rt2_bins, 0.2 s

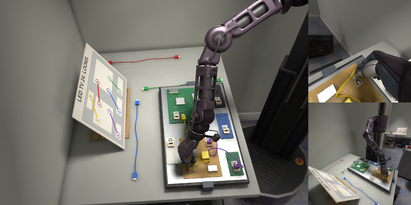R 590 -251 95, 6 32 -94, 88 -47 -10, 0, tips 14 36 106, 15 45 106, 2 41 104, -9 36 47, -18 35 43. Base. Camera 1019 -71 1040, -50 -38 -78, -55 83 -6

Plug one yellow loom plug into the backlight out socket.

0 129 127 132 128 128 128 255 128 128 128 128 128 128 128 128 128 128 128 128 128 128 128 128 128 128
